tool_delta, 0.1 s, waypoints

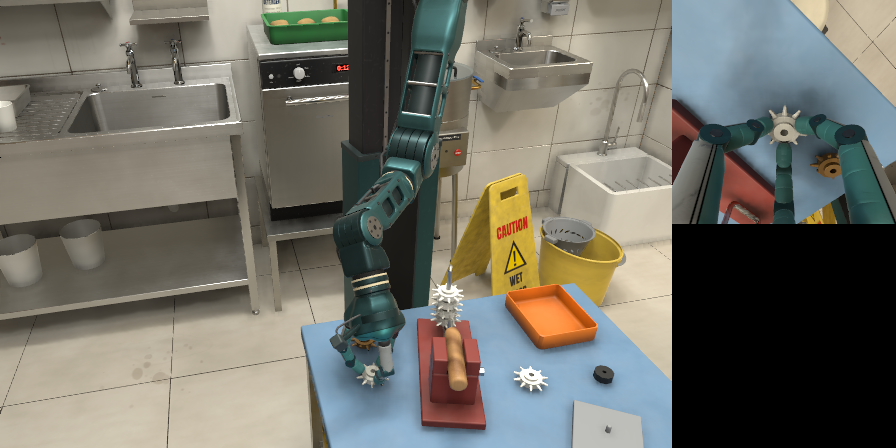R 50 704 715, 0 100 0, -34 0 94, 28, tips 0 -22 152, 19 11 152, -19 11 152. Base. Camera 1591, -1 50 86, 100 2 0

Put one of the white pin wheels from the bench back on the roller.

R500500500500500500490t500505500i496498500m504498500 B501500500
